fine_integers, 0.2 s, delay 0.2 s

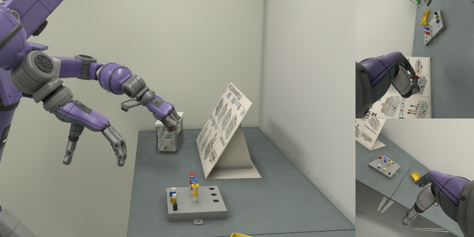R 362 -323 240, 0 0 -100, 100 0 0, 96, tips 15 -12 123, 21 106 124, 4 106 125, -13 107 122. L 564 219 138, 54 17 -83, -49 86 -15, 2, tips 17 -33 106, 18 -57 108, 6 -43 69, -10 -41 61. Base. Camera 504 -1114 537, 5 96 -26, 100 -6 -2
36156,-32271,23997,-22205,-22212,-13,9600,1494,-1204,12306,2111,10564,12424,395,10632,12533,-1255,10668,12163,56407,21883,13791,-7079,24448,162,231,1716,-3287,10575,1846,-5698,10773,644,-4339,6901,-991,-4139,6148,0,0,0

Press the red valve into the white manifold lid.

36168,-32266,23998,-22208,-22216,-3,9600,1492,-1200,12307,2112,10562,12425,393,10631,12533,-1256,10666,12164,56936,31796,16197,-6696,24645,88,81,1714,-3295,10540,1845,-5555,10719,641,-4338,6891,-989,-4141,6139,0,1,0
